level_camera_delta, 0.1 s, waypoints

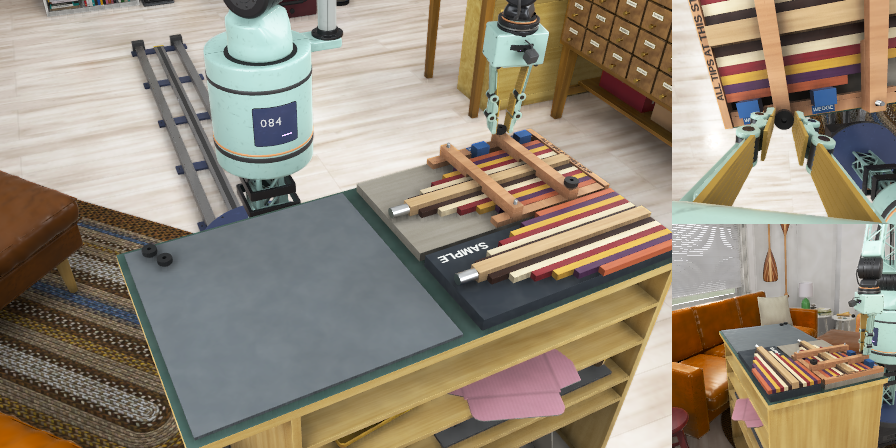R 401 832 1483, 0 100 1, -99 0 -16, 29. Camera 927, 0 61 79, 100 0 0

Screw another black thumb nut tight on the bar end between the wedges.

R500499499500500500511
